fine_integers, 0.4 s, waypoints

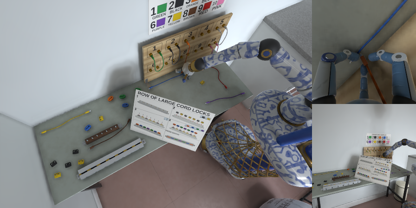R 581 425 24, 45 13 -88, 82 33 47, 25, tips 0 -21 133, 18 10 132, -18 10 132. Base. Camera -27 850 1016, 38 -16 -91, -29 -96 4
58125,42498,2370,15686,22930,5367,2518,0,-2056,13255,1767,1026,13248,-1793,1050,13242,0,0,0

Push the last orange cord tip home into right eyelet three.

58124,42471,2388,15681,22925,5387,1581,0,-1556,13255,1367,826,13248,-1393,850,13242,3,-1,-1
